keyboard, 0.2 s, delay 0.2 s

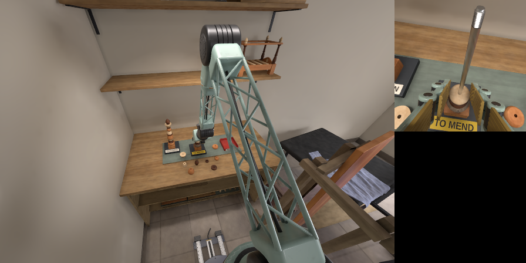R 3 785 862, -14 77 62, 98 0 22, 43. Base. Camera 934, 0 63 78, 100 0 0

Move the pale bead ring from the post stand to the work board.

> x10
